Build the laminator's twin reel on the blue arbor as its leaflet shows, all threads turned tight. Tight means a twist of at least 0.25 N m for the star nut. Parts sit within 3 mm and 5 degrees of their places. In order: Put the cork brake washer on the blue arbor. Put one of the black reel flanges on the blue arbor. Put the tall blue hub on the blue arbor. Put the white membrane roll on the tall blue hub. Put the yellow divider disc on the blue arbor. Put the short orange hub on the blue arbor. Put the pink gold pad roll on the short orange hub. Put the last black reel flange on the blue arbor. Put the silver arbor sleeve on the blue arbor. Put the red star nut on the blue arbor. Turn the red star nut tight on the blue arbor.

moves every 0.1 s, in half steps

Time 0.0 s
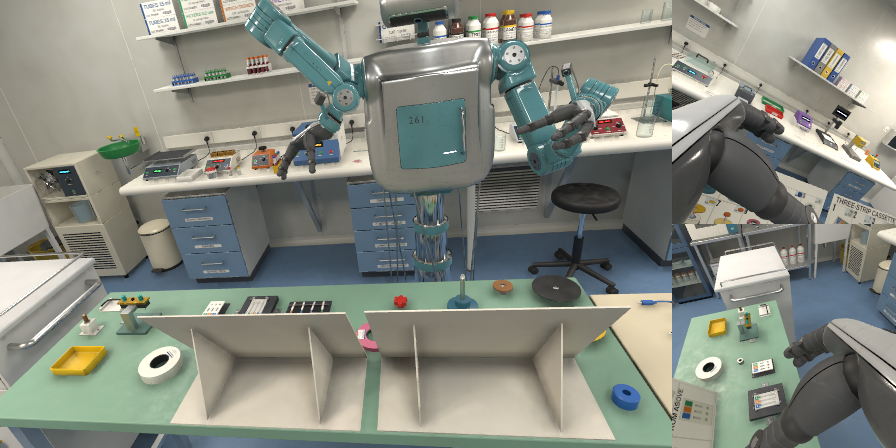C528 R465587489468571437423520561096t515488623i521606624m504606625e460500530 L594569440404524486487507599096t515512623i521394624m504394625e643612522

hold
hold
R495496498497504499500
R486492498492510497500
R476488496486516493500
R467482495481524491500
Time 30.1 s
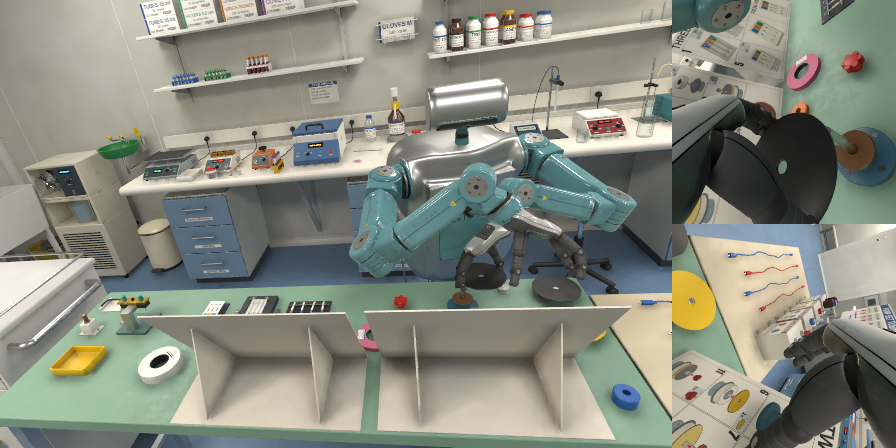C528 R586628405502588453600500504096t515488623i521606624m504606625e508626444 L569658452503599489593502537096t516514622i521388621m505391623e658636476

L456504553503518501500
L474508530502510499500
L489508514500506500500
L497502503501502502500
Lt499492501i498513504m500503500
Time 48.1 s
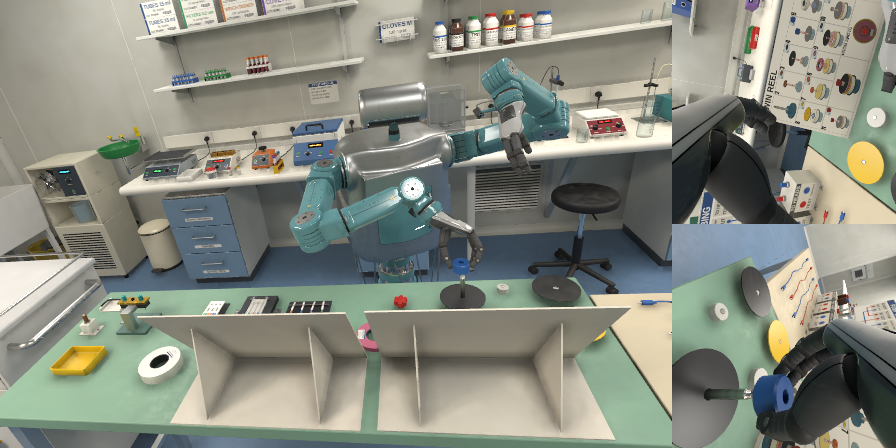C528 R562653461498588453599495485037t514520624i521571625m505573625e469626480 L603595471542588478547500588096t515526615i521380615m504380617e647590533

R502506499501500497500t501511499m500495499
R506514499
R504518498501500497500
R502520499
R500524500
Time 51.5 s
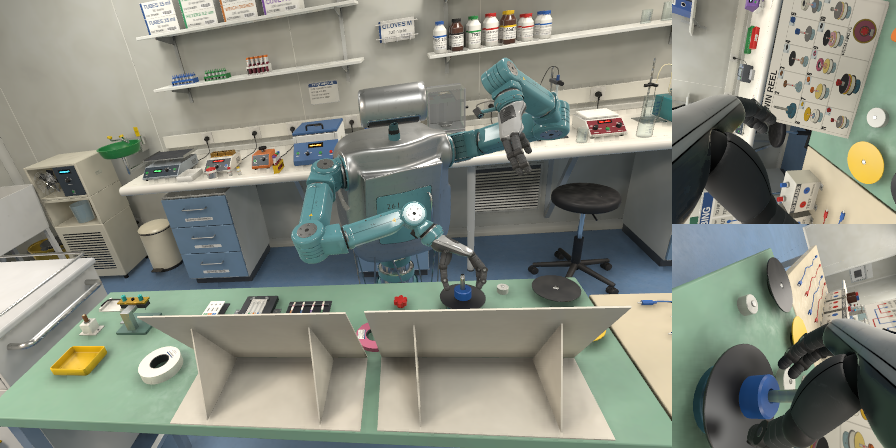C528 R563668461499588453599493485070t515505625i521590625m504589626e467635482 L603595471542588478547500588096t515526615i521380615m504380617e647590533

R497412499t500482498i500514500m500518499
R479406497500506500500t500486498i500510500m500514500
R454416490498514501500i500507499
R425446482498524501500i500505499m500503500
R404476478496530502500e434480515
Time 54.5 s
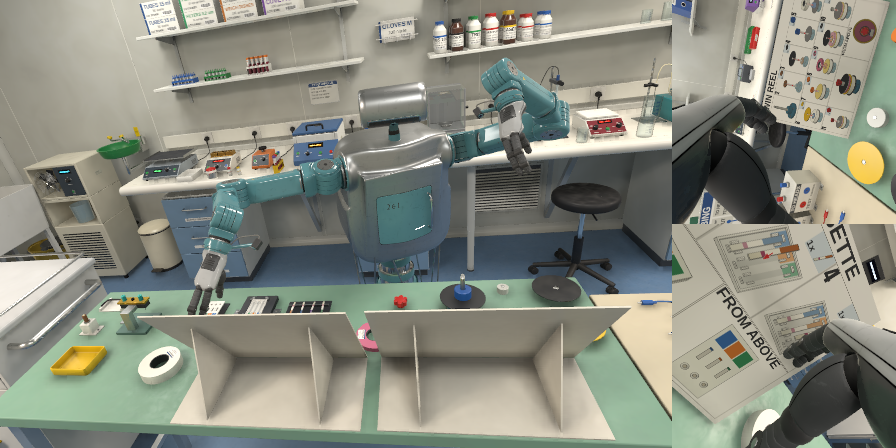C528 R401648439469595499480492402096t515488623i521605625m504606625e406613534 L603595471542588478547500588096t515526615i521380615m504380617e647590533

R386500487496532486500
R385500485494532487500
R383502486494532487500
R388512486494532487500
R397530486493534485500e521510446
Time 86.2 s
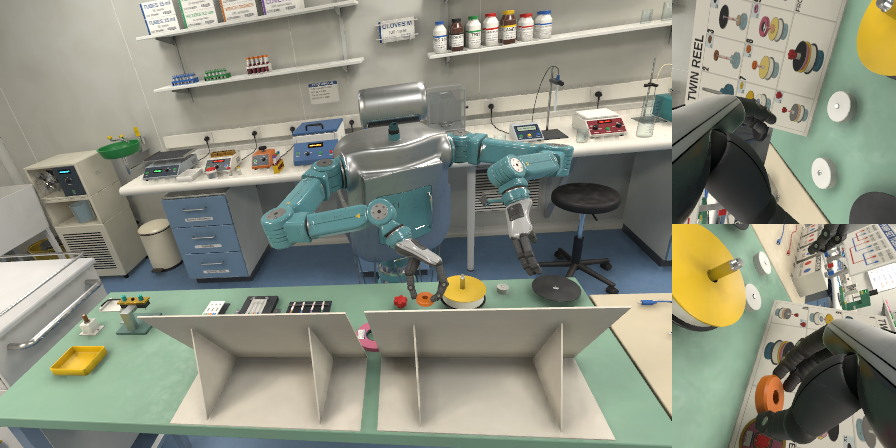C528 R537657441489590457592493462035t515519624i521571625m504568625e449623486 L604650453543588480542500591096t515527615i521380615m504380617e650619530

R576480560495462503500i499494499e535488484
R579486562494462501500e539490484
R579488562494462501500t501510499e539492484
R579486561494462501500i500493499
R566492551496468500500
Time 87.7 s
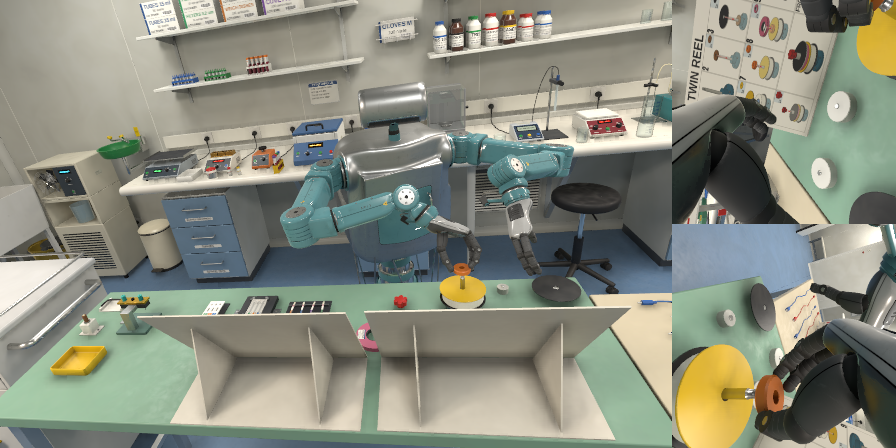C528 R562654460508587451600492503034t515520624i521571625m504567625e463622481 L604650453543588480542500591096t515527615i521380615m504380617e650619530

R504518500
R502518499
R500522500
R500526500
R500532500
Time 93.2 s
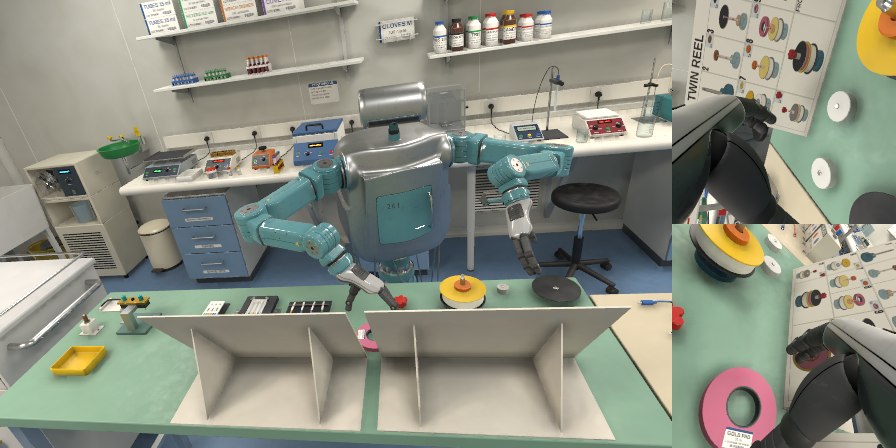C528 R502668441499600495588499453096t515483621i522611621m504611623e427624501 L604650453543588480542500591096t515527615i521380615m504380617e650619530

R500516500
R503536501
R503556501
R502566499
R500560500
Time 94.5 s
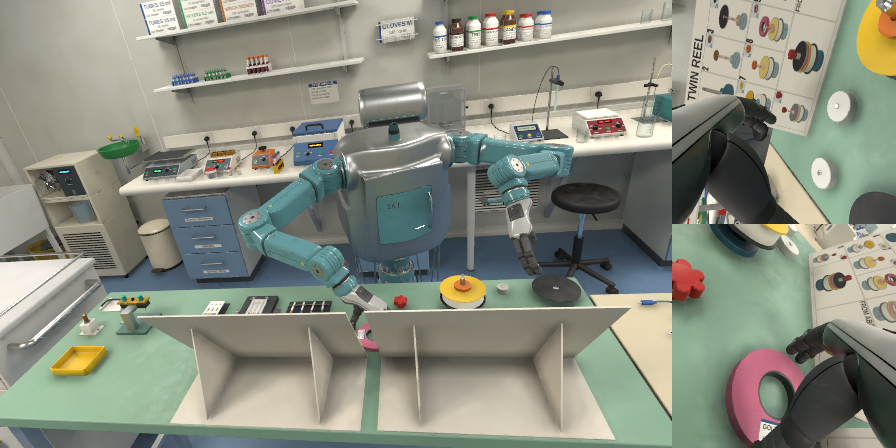C528 R502684441499600495588499453096t515483621i522610622m504611623e428630501 L604650453543588480542500591096t515527615i521380615m504380617e650619530

Rt500507503i500494503
Rt500505502i500495502m500496501
Ri500496502m500496501
Rt500503501i500496501m500494501
Rt500501500i499500500m500495500
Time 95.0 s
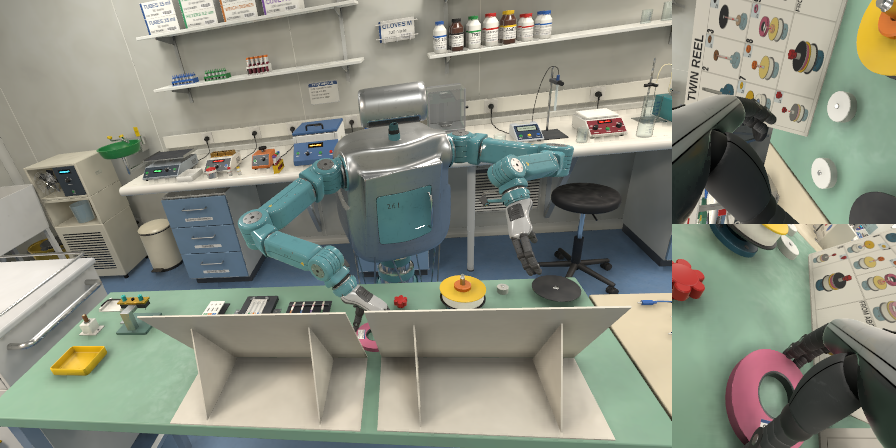C528 R502684441499600495588499453096t515490624i522603625m504603626e428630501 L604650453543588480542500591096t515527615i521380615m504380617e650619530

Ri500499501m500501500
Rt500506502i500496501m500501500
Rt500511503i500493502m500499501
R500494500m500497500
R500482500e500486496
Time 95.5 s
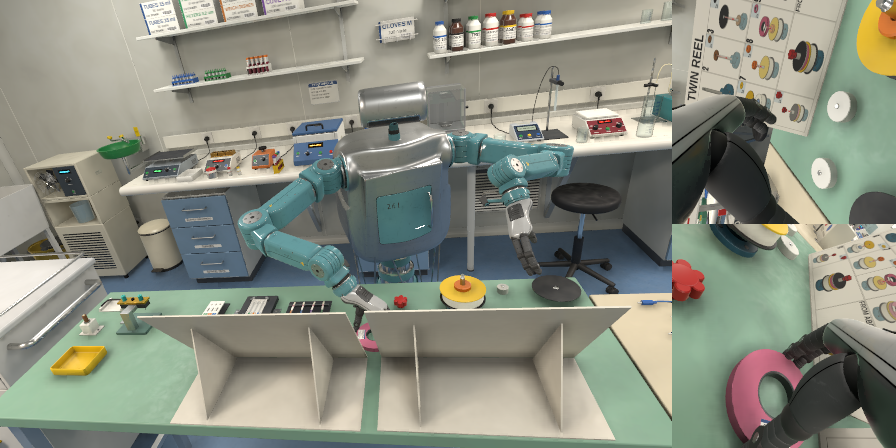C528 R502684441499600495588499453095t515493625i521602625m504602626e428630501 L604650453543588480542500591096t515527615i521380615m504380617e650619530

R500464500t500508502i499493502
R500444500
R500440500
R500454500
R500474500
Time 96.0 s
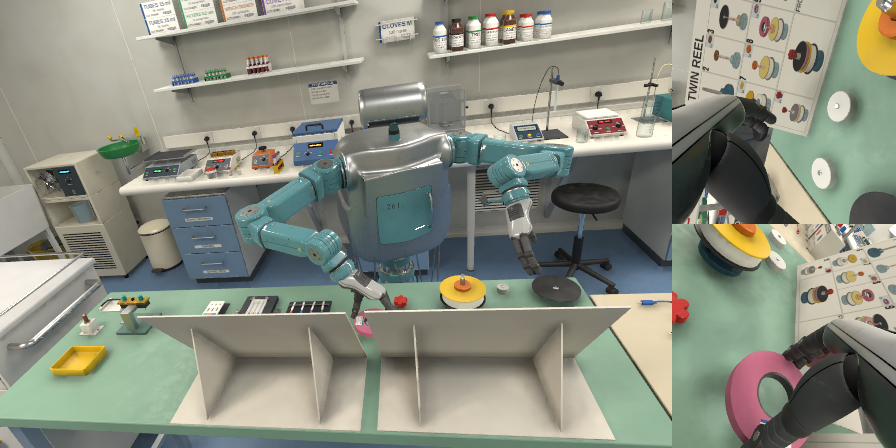C528 R502673441499600495588498453093t515493625i521601626m504602625e427625501 L604650453543588480542500591096t515527615i521380615m504380617e650619530

R500490500
hold
hold
R512494503
R530488508
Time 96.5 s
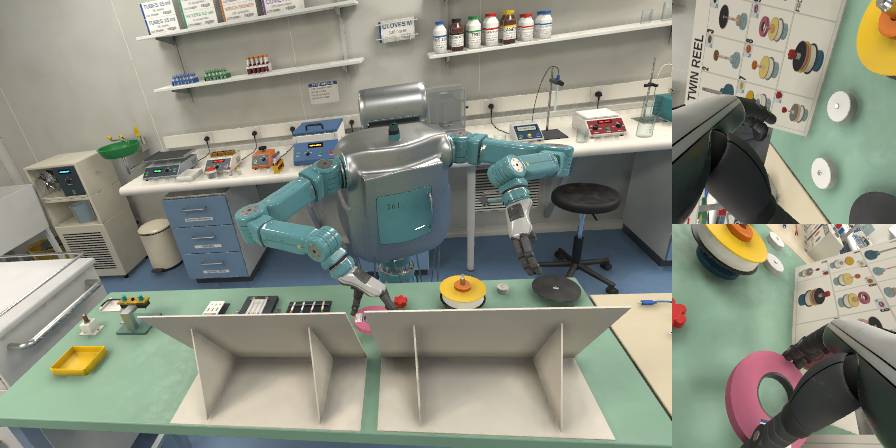C528 R503670441499600495588498453093t515493625i521601626m504601625e427624500 L604650453543588480542500591096t515527615i521380615m504380617e650619530

R556478516502500499500
R576468522
R587464526501500497500
R592462528501500497500e549486462
R595462529e556480459
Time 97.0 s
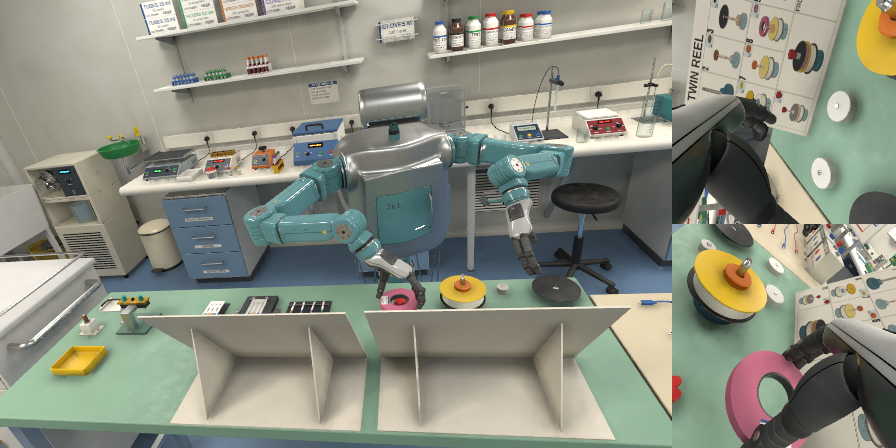C528 R522662447500600496588498453093t515493625i521601626m504601625e437623492 L604650453543588480542500591096t515527615i521380615m504380617e650619530

R595460529502500499500
R592462528503500497500
R592460528
R594462527501498497500
R594464527501498497500
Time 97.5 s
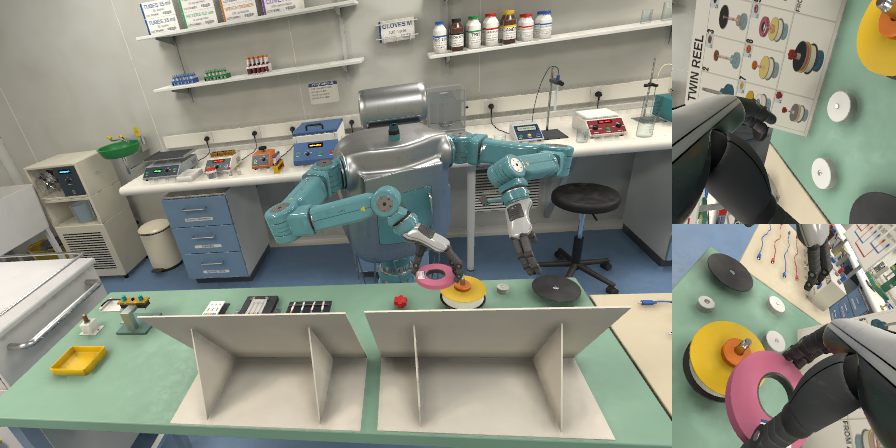C528 R544653455502600498588498453093t515493625i521601626m504601625e455618483 L604650453543588480542500591096t515527615i521380615m504380617e650619529

R587480526503500497500e574482479
R577498524
R547518516
R518528505
R502520499t499507502i500495501
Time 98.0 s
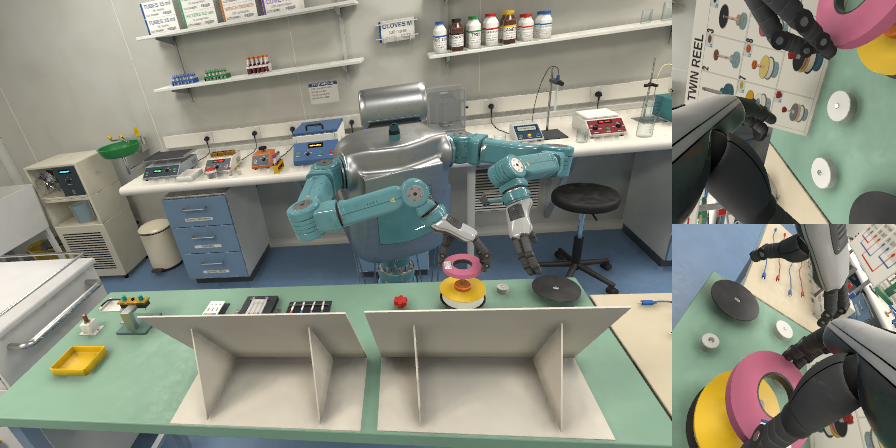C528 R563653460503600499588497453093t515493625i521601626m504601625e468618480 L604650453543588480542500591096t515527615i521380615m504380617e650619529

hold
hold
R500506500i500498500
R497512499501500497500
R497524499t501509502
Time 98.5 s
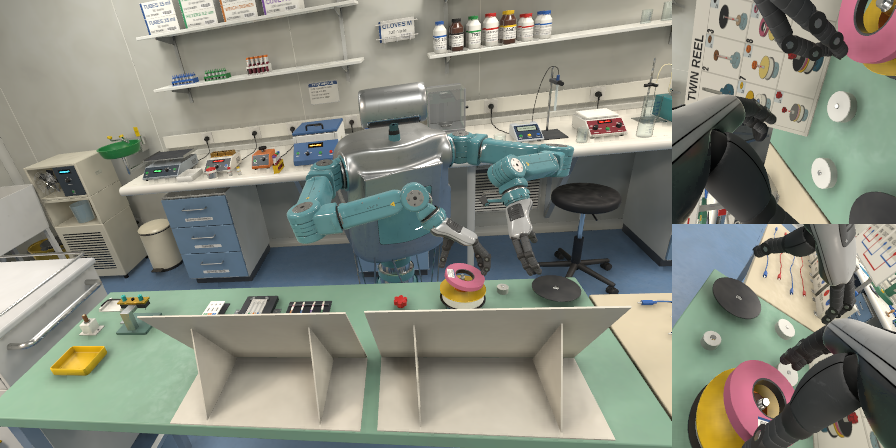C528 R563655460504600499588496453085t514497626i521595627m504600625e468619480 L604650453543588480542500591096t515527615i521380615m504380617e650619529

R500534500i500501499
R500542500t501495499i500508498m500498500
R500528500t500497498i500506498m500495500
Ri500506498
Rt500500499m500495500
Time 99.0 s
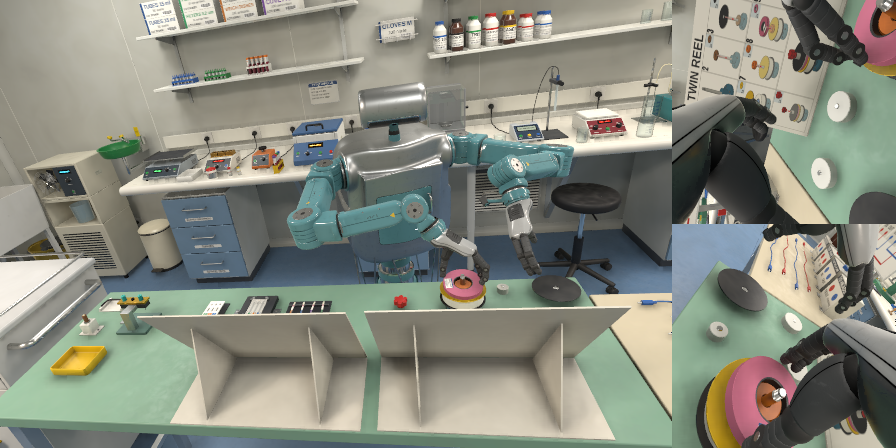C528 R563662460504600500588496453085t515497625i521597627m504597625e467623480 L604650453543588480542500591096t515527615i521380615m504380617e650619529

Rt500502500m500495500
Rt500504500m500495500
Ri500509498m500495500
R500500500t500503500m500495500
Rt500504500m500495500
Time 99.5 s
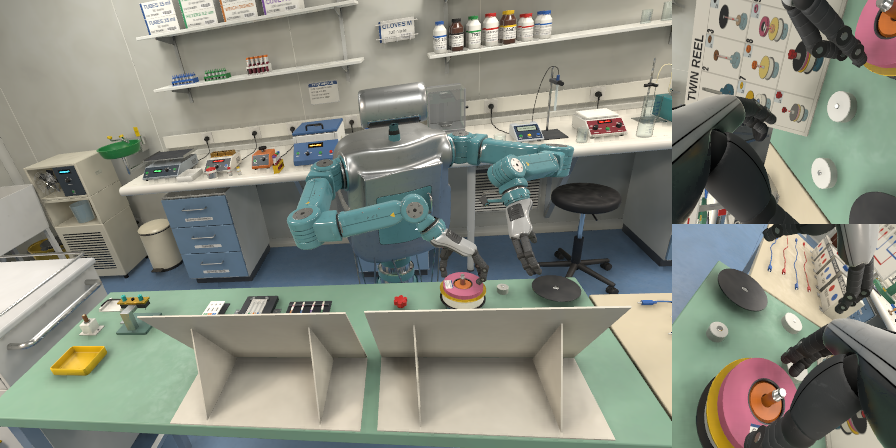C528 R563662460504600500588496453078t515502625i521600626m504589625e467623480 L604650453543588480542500591096t515527615i521380615m504380617e650619529

Rt500504500m500495500
Rm500495500
Rt500504500m500495500
Rm500495500
Rt500504500m500495500
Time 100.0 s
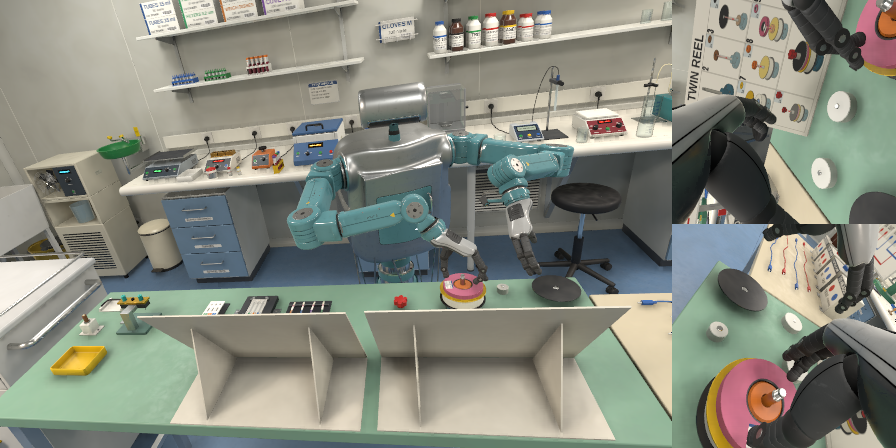C528 R563662460504600500588496453070t515507625i521602625m504581625e467623480 L604650453543588480542500591096t515527615i521380615m504380617e650619529

Rt500503500m500495500
Rt500503500m500495500
Rt500503500m500495500
Rt500503500m500495500
Rt500503500m500495500
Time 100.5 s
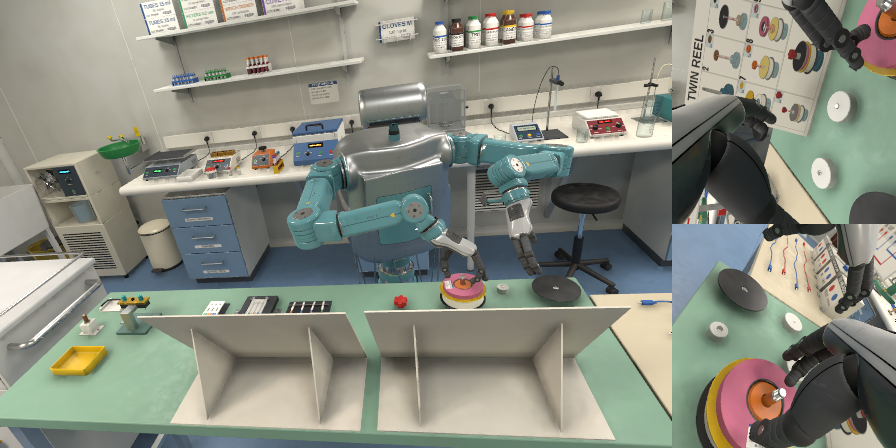C528 R563662460504600500588496453062t515511625i521602625m504574625e467623480 L604650453543588480542500591096t515527615i521380615m504380617e650619529

Rt500503500m500495500
Rt500503500m500495500
Rt500503500m500495500
Rt500503500m500495500
Rt500503500m500495500
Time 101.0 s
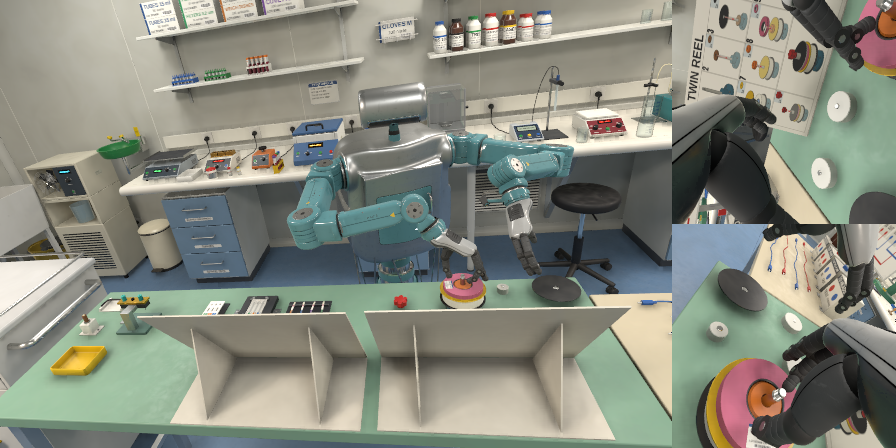C528 R563662460504600500588496453054t515515625i521602625m504566626e467623480 L604650453543588480542500591096t515527615i521380615m504380617e650619529

Rt500503500m500495500
Rt500503500m500495500
Rt500503500m500494500
Rt500504500m500494500
Rm500494500
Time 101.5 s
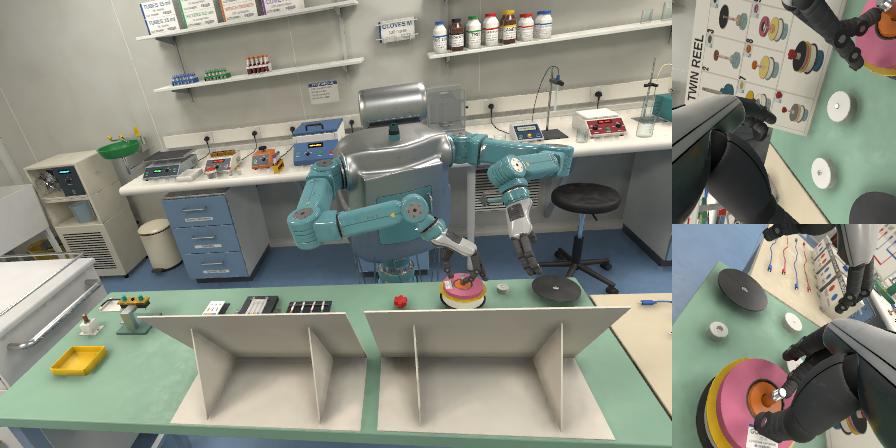C528 R563662460504600500588496453047t515519625i521602625m504559626e467623480 L604650453543588480542500591096t515527615i521380615m504380617e650619529

Rt500504500m500494500
Rt500504500m500499500
Rt500504500m500500499
Rt500504500
Rt500504500
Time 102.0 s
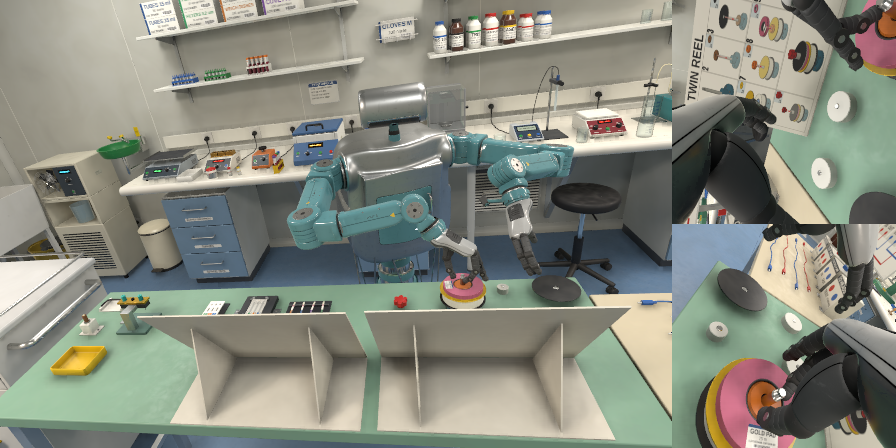C528 R563662460504600500588496453040t515525625i521602625m504557626e467623480 L604650453543588480542500591096t515527615i521380615m504380617e650619529

Rt500504500
Rt500504500
Rt500504500
Rt500504500
Rt500504500
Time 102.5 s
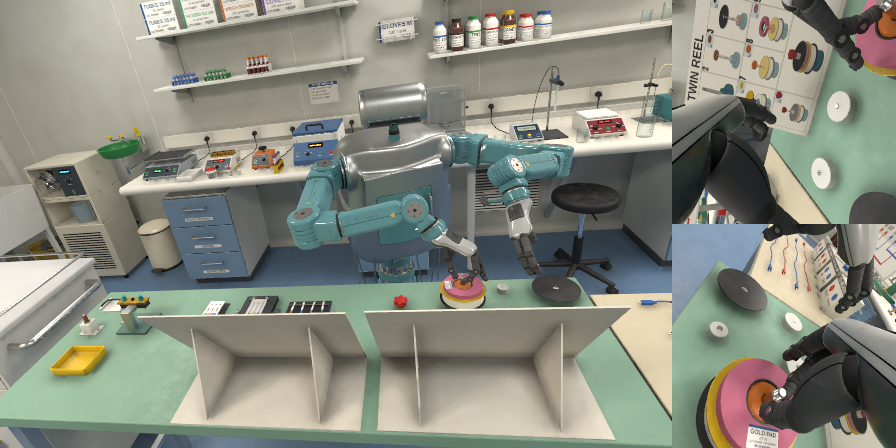C528 R563662460504600500588496453034t515530625i521602625m504557626e467623480 L604650453543588480542500591096t515527615i521380615m504380617e650619529

Rt500503500
Rt500504500
Rt500504500
Rt499504500
Rt499504500
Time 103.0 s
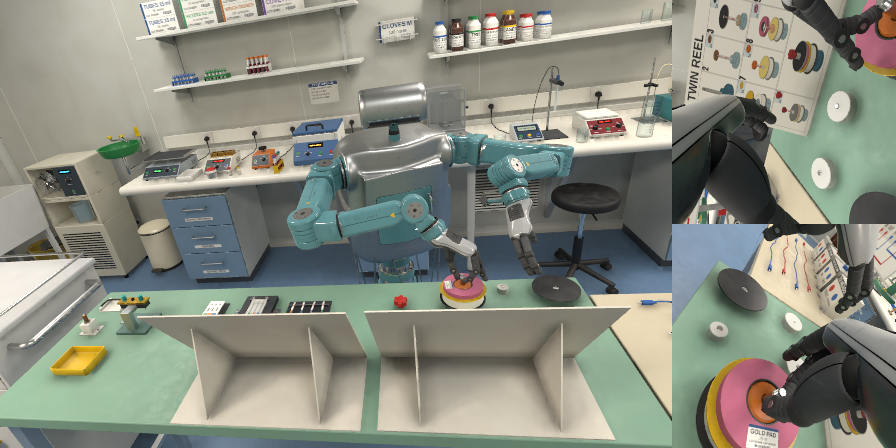C528 R563662460504600500588496453029t516535625i521602625m504557626e467623480 L604650453543588480542500591096t515527615i521380615m504380617e650619529

Rt500484499i500477501m500515499
Rt500473498i500477500m500524498
R500498500t500469498i500486499m500527499
Rt500478499i501505498m500522500
Rt500490501m500512501
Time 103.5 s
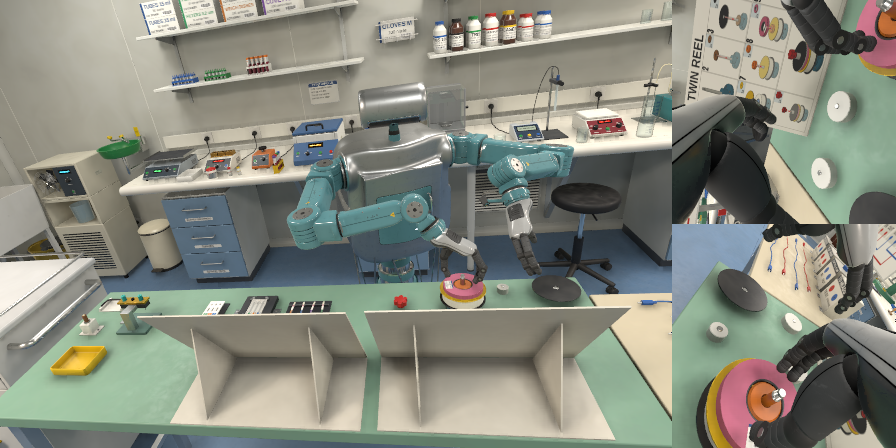C528 R563661460504600500588496453062t515507624i521584626m504584625e467623480 L604650453543588480542500591096t515527615i521380615m504380617e650619529

Rt500497501
Ri500502500
hold
R500498500
R500494500
R500488500
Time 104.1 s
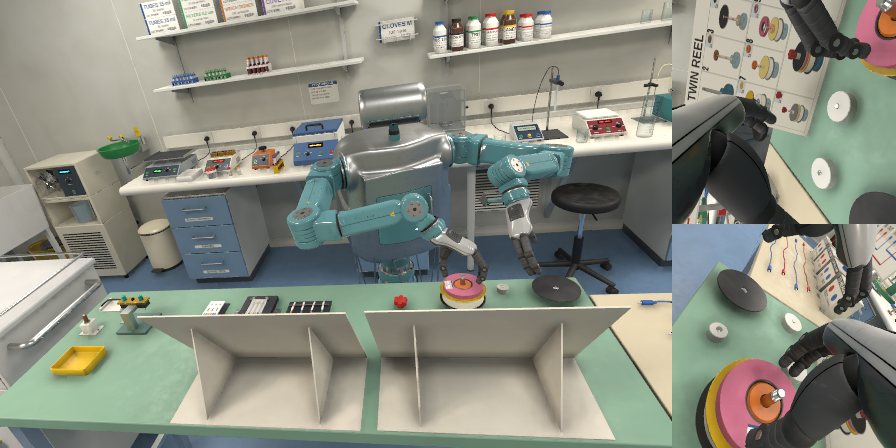C528 R563661460504600500588496453071t515504625i521589625m504590625e467623480 L604650453543588480542500591096t515527615i521380615m504380617e650619529

R500482500
R500478500
R500478500
R500480500
R500488500
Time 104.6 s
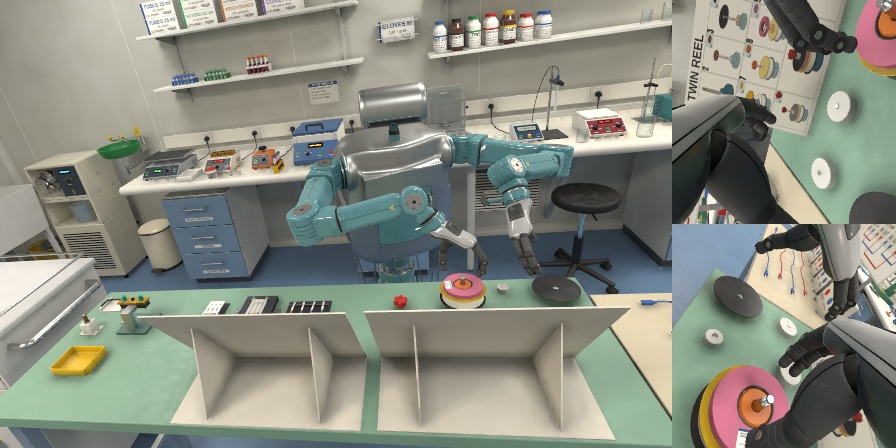C528 R563656460504600500588496453071t515504625i521589625m504590625e467620480 L604650453543588480542500591096t515527615i521380615m504380617e650619529

hold
R500500500
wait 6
R487496501496502502500t500503500i500495500m500496500 L514508507503500505500
R471490504492504506500t500509500i500490500m500491500 L531518514506500513500
R449480508485506511500t500511500i500487500m500488500 L558534526510500522500
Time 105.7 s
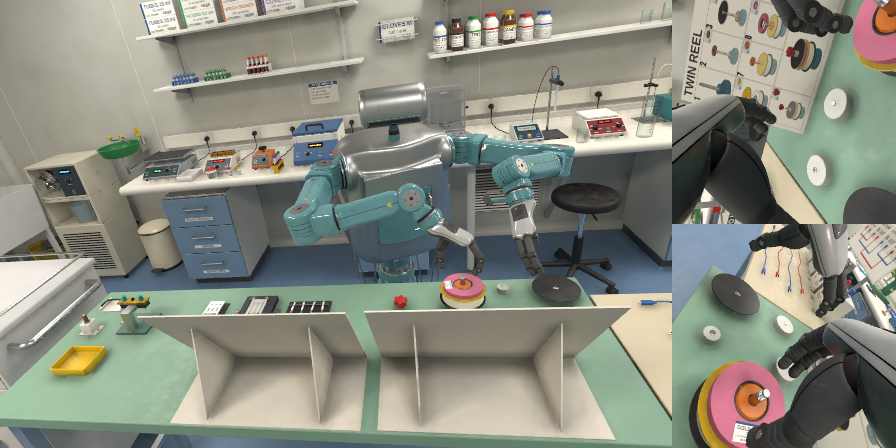C528 R561655460503600498588496452067t515505625i521587625m504588625e465619480 L606651454540590481542500591096t515527615i521380615m504380617e653620532

R429474513480508514500t500511500i500488500m500488500 L578546535513500529500
R415468513477510517500t500510500i500495500m500495500 L586554538513500534500
R411468512476512520500t500503500i500495500m500495500e445462519 L579556534512500532500
R411468512476512520500t500503500m500496500e448460522 L552552522511500524500
R410468515477510522500t500499500i500499500m500499500 L525542511506500513500
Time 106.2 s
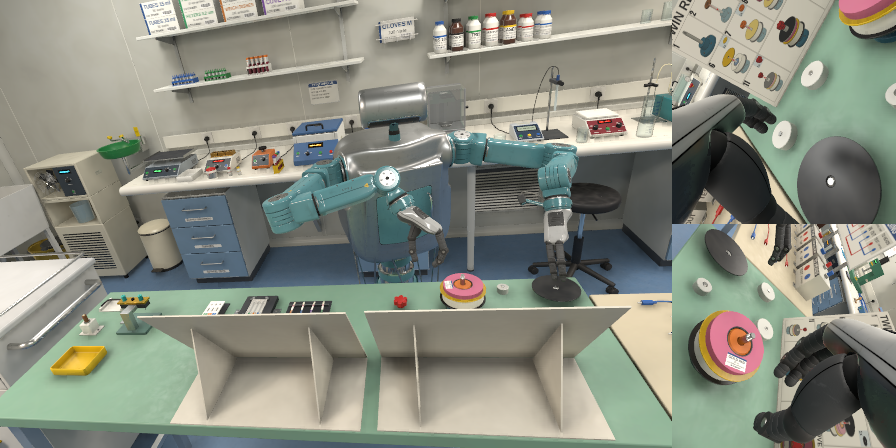C528 R540647462489597479584498446041t515518625i521574625m504575626e451611484 L624664463516598491542502591096t515527615i521380615m504380617e664626551

R410470515479510521500t500505499i500497499m500498499 L505526502
R419472515480510518500t500502500i500499500m500499500
R440478512485508516500t500503500i500498500m500498500
R462486509492506510500t500506499i500497500m500497500
R482494504496502506500t500501500i500501500m499500500
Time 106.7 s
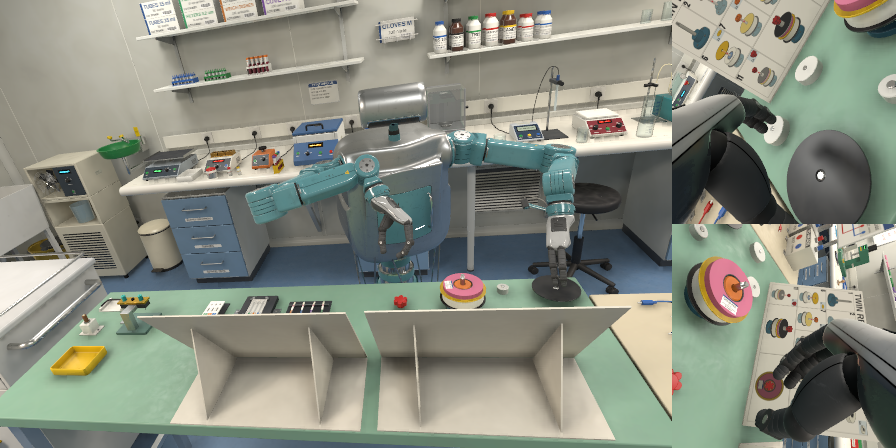C528 R520640465473589464580499439035t515521624i521571625m504572625e441606490 L625668464512599492542502591096t515527615i521380615m504380617e664628552

Rt500499500m500501500
hold
hold
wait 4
L499500503
hold
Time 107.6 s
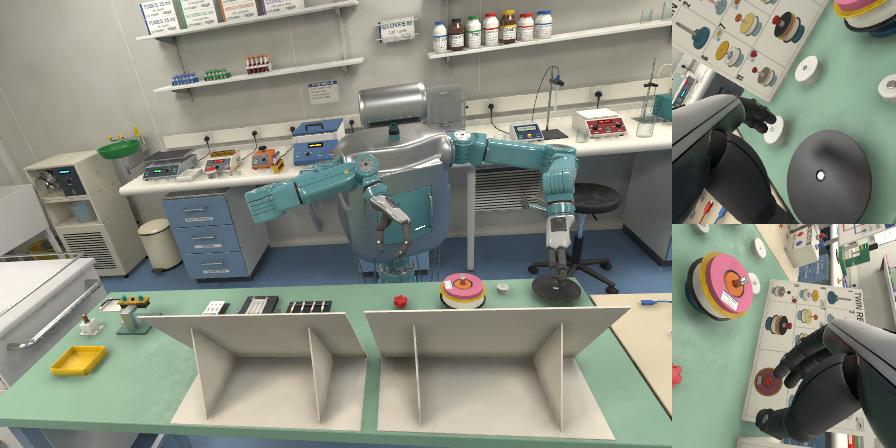C528 R519640465471588463579500439036t515521624i521572625m504572625e441606490 L625668464513599492542502591096t515527615i521380615m504380617e664628552

hold
hold
L499510498
L498522496
L500540496501500502500
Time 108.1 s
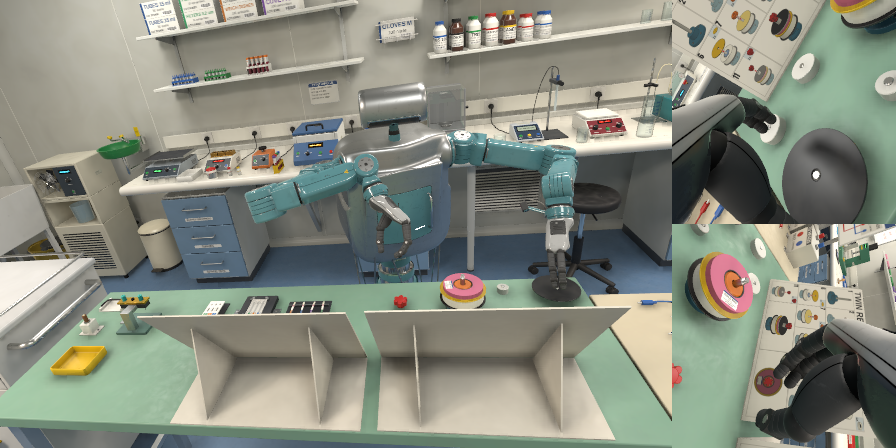C528 R519640465471588463579500439036t515521624i521572625m504572625e441606490 L625671464512599493542502591096t515527615i521380615m504380617e664629552

L500550496
L498552496
L497548499e497512499
L500540500
L502528499
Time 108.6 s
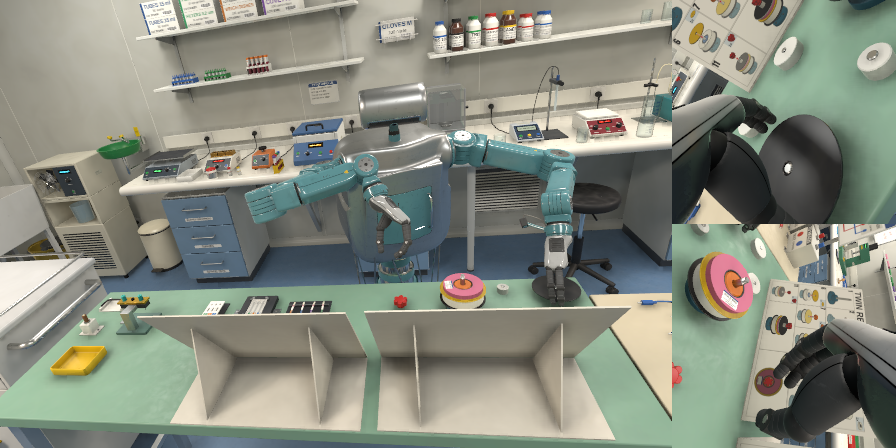C528 R519640465471588463579500439036t515521624i521572625m504572625e441606490 L625683463512599493542502591096t515527615i521380615m504380617e663633552

L500516500
hold
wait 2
Lt500496503i500505503m500505503
Lt500495503
Li500502502m500502501
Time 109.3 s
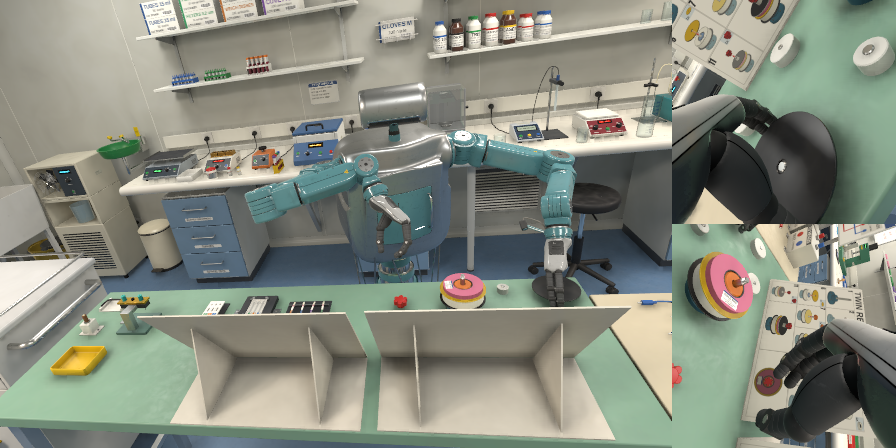C528 R519640465471588463579500439036t515521624i521572625m504572625e441606490 L625685463512599493542502591096t515524617i521384617m504383619e663633552

Lt500497501i500501500m500500499
Lt500501499i500500501m500501501
Lt500499500i499500500m500499500
Lt500498501i500503502m500502501
Lt500501500i500501501m500501501
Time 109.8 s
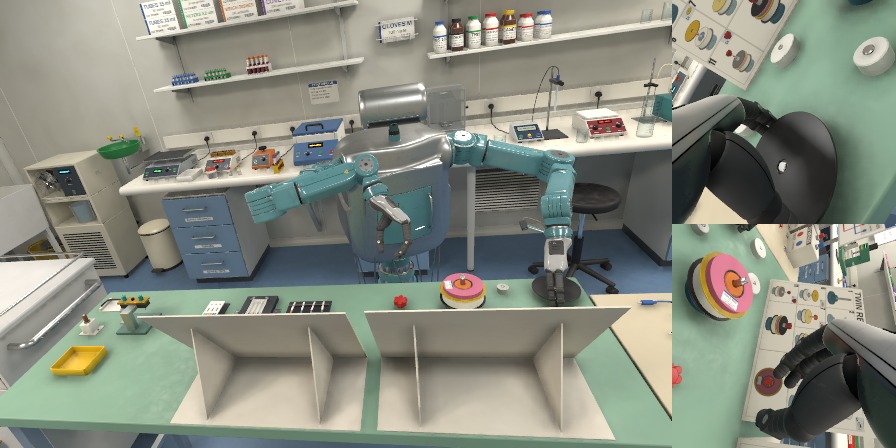C528 R519640465471588463579500439036t515521624i521572625m504572625e441606490 L625685463512599493542502591096t515521618i521385619m504384619e663633552

Lt500499501i500501501m500501500
Lt500496502i500504502m500502501
Lt500489504i500508503m500504501
Lt500486504i500510503m500505501
Lm500504501
Li499508503m500503501
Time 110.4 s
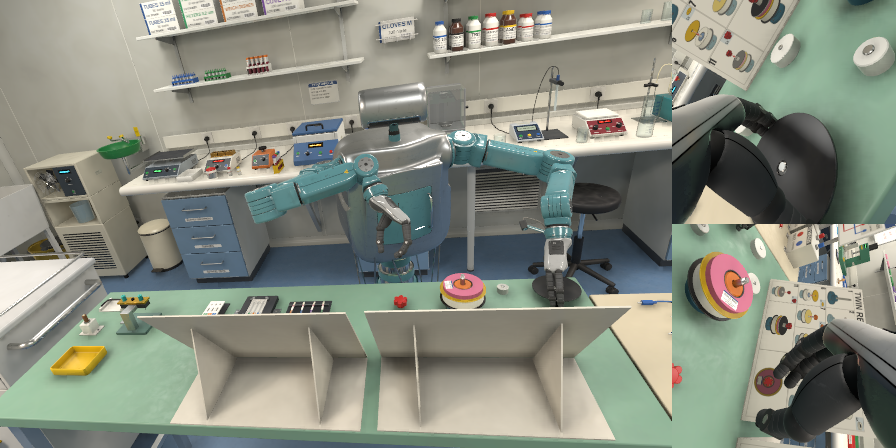C528 R519640465471588463579500439036t515521624i521572625m504572625e441606490 L625685463512599493542502591096t515514620i521389620m504389621e663633552

hold
Lt500492502i499509503m500502501
Lt500491503i500511504m500503502
Li500512504
L500494500
L500484500
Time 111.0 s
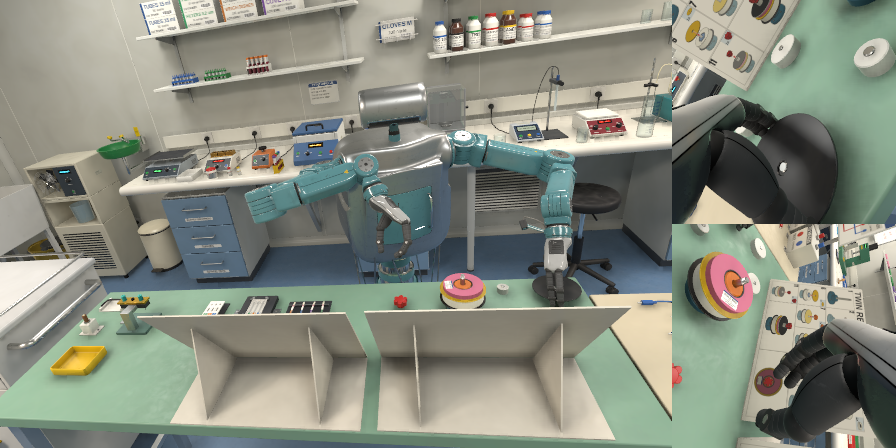C528 R519640465471588463579500439036t515521624i521572625m504572625e441606490 L625684463512599493542502591096t515514621i522389621m504391623e663633552

L502464499
L500444500
L500440500
L500452500
L500474500
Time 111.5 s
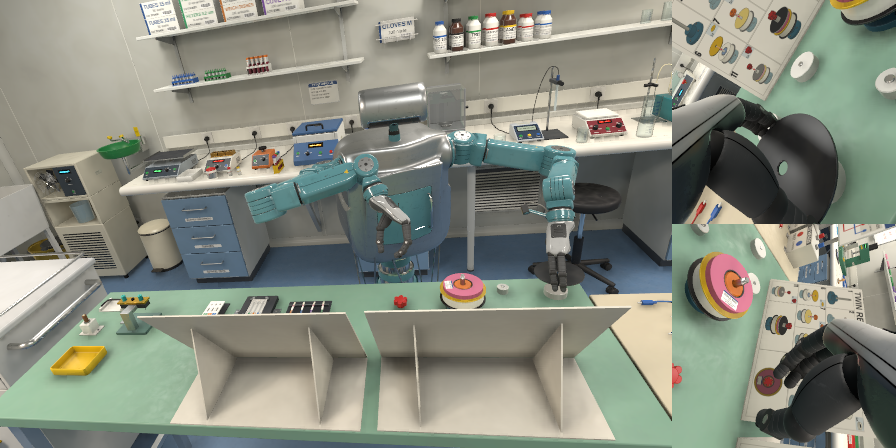C528 R519640465471588463579500439036t515521624i521572625m504572625e441606490 L625671463512599493542502591096t515514622i522389621m504391623e664629552

L500490500
hold
hold
hold
L487496500500502500500
L469490499
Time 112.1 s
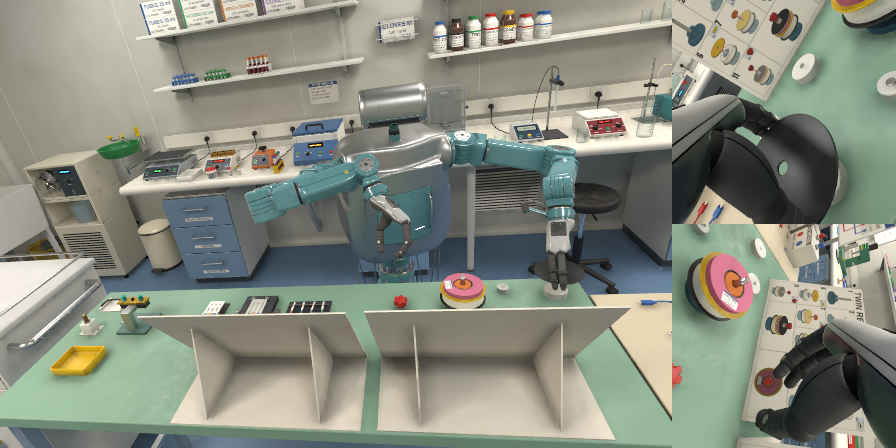C528 R519640465471588463579500439036t515521624i521572625m504572625e441606490 L625671463512599493542502591096t515514622i522389621m504391623e664629551

L444480497500504500500t500491502i498512504m501502500
L424474498500506500500
L409470498500508500500e474490453
L403470496501508502500e467486447
L403468496501508502500
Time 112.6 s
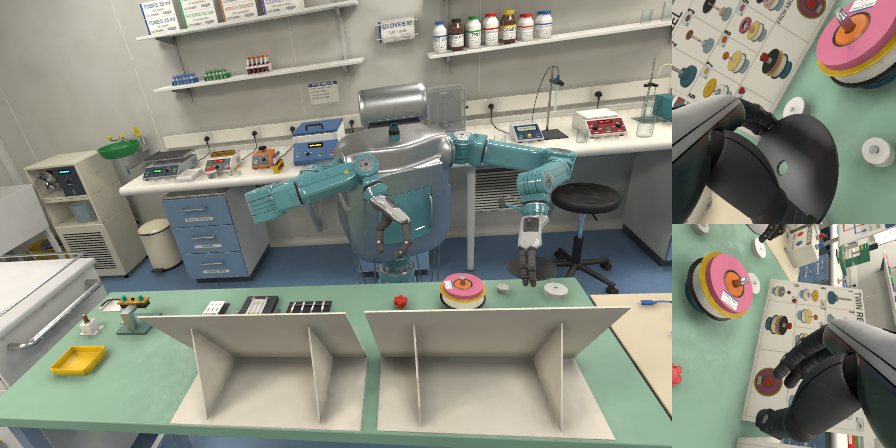C528 R519640465471588463579500439036t515521624i521572625m504572625e441606490 L607665462511599492547502588096t516514622i521388621m504391623e658627541

L403470496501506502500
L402470497501508502500
L402468497500508500500
L403468496500508500500
L404470498501508502500
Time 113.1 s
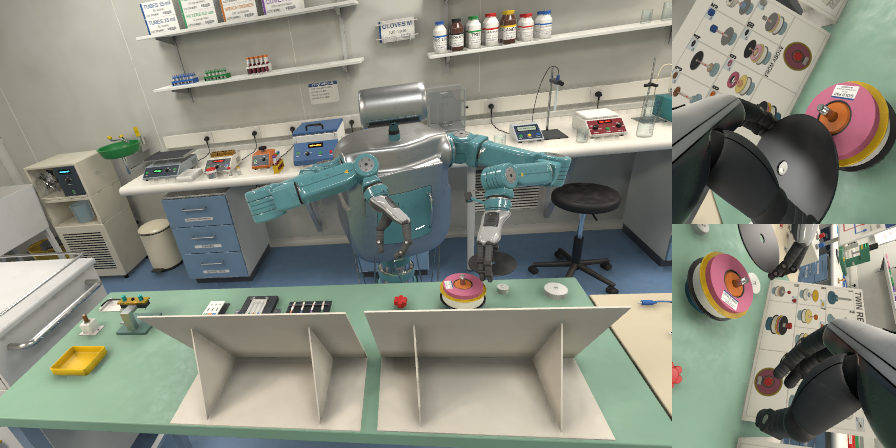C528 R519640465471588463579500439036t515521624i521572625m504572625e441606490 L581657461510599492553501585096t516514622i521388621m504391623e645624526

L411488497501508502500e445486457
L424506498500506500500
L453522499500504500500
L482526499
L497518499t500492501i499514504
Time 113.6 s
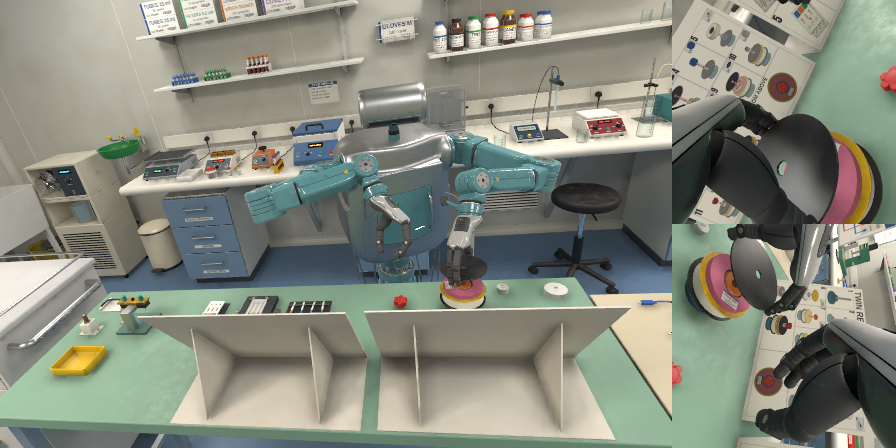C528 R518640465471588463579500439036t515521624i521572625m504572625e441606490 L563657460509599493557501582096t516514622i521388621m504391623e635624518

L500508500
hold
Lt499493501i499513504
hold
L500502500501500502500
L497508499502500504500
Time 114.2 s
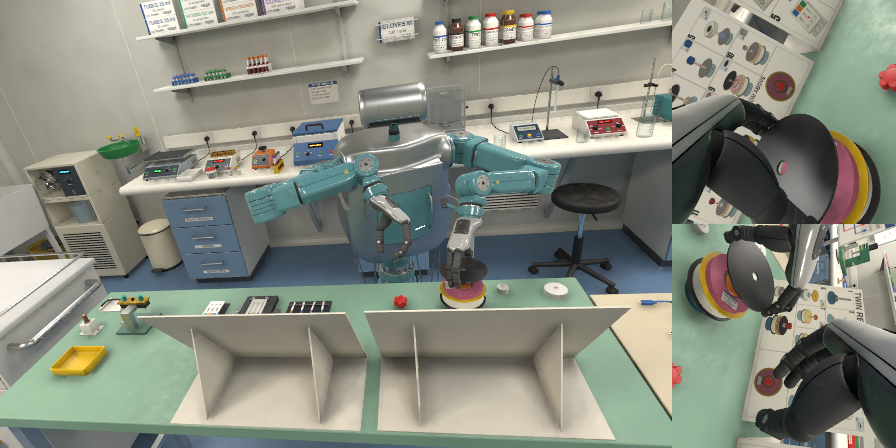C528 R519640465471588463579500439036t515521624i521572625m504572625e441606490 L563659460509599492557501582096t516513621i521389621m504391623e635625518

L499514498
L500516500
L500518500
L500518500
L500520500
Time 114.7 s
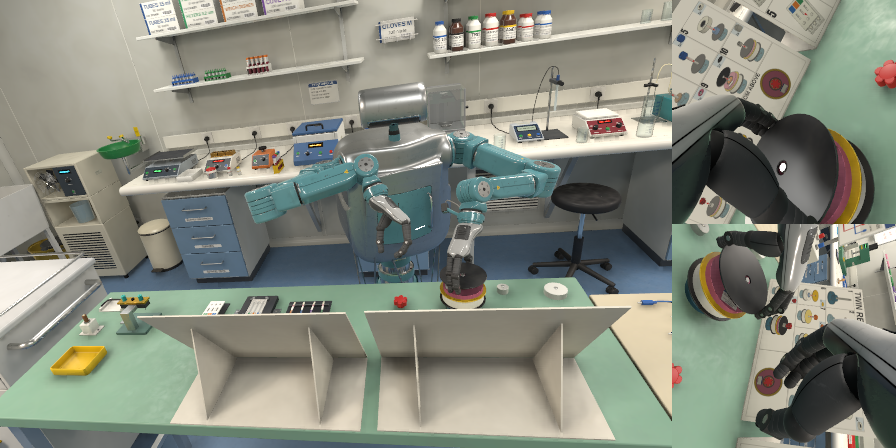C528 R519640465471588463579500439036t515521624i521572625m504572625e441606490 L562663460507599493557501582096t516513621i521389621m504391623e635628519

L500520500i499514504
L500522500
L500524500
L500520500t499497500i499507502m500501500
Lt500499500i500499500m500499500
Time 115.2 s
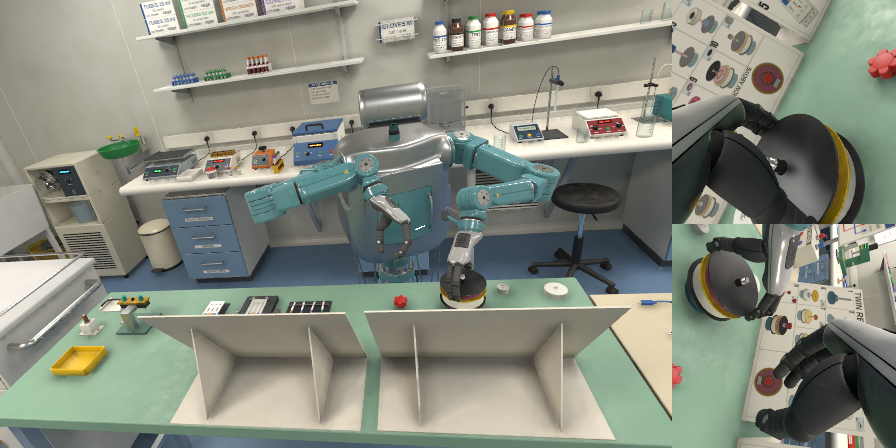C528 R519640465471588463579500439036t515521624i521572625m504572625e441606490 L562669460507599493557501582096t516513621i521389621m504391623e635631520

Lt500501499i500499499m500499499
Lt500502499i500498499m500498499
Lt500503499i500499499m500498498
Lt500503499i500498498m500497498
Lt503509496i500494496m500493496
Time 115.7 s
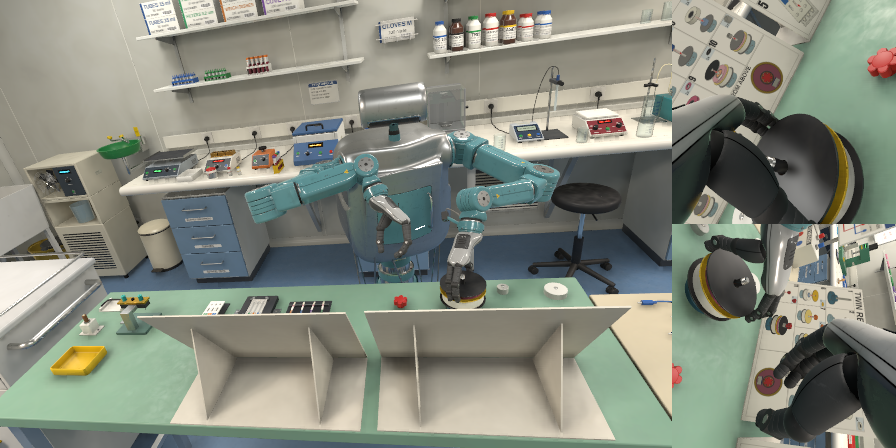C528 R519640465471588463579500439036t515521624i521572625m504572625e441606490 L562669460507599493557501582096t516516620i522386619m504388621e635631520

Lt500509495m500493496
Lt501507496m500494497
Lt497503497
hold
Lm500499500
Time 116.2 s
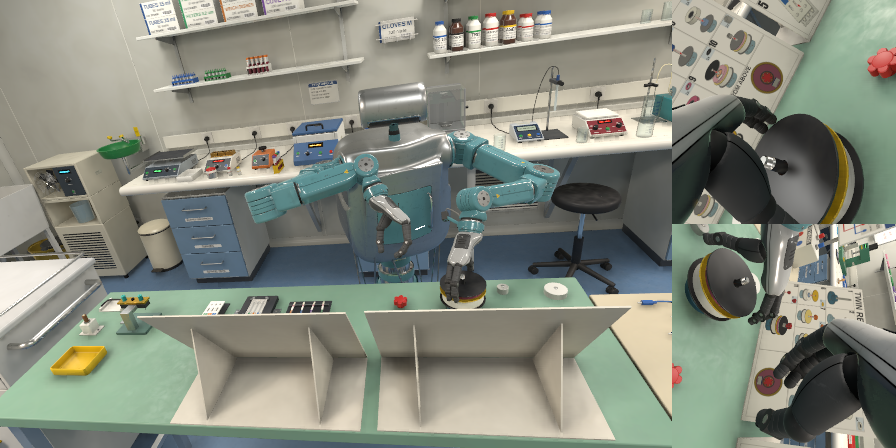C528 R519640465471588463579500439036t515521624i521572625m504572625e441606490 L562669460507599493557501582096t516524615i522380615m504380617e635631520

L500498500t500502500
hold
L500498500
hold
hold
R484502494500502500500 L505488497497500499500
